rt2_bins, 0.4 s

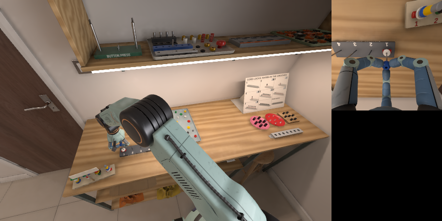R 465 406 97, 0 0 -100, 45 89 0, 15, tips 0 -16 131, 13 7 132, -13 6 132. Base. Camera 48 197 774, 70 -11 -71, -16 -99 0

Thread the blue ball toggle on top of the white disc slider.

0 128 128 123 128 128 128 255 128 128 128 128 128 128 128 128 128 128 128 128
